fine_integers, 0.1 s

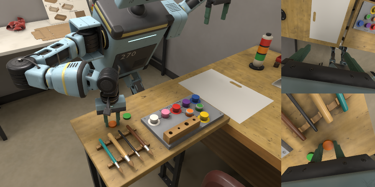R 424 -322 14, 0 -2 -100, -34 -94 2, 34. L 367 285 316, 0 0 -100, 0 -100 0, 110. Base. Camera 990 -563 610, -67 45 -59, 56 83 0
42373,-32220,1359,30787,-5391,23,3405,36658,28486,31620,31409,24,10,11000,0,0,0

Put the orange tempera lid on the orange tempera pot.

42373,-32219,2959,30776,-5388,19,2443,36667,28490,31593,31410,24,11,11000,-9,-1,0
